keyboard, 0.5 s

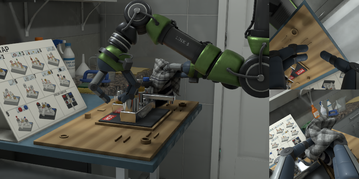R 118 212 1354, -77 10 63, 62 37 70, 0, tips 0 -5 141, 12 7 144, -12 7 144. L -52 245 989, 0 100 0, -91 0 -41, 26, tips 0 22 129, 12 -21 131, -12 -21 130. Base. Camera 379, 0 21 98, 100 0 0

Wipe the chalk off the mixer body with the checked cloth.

R> a4 f59 s19 i11 l5 L> d1
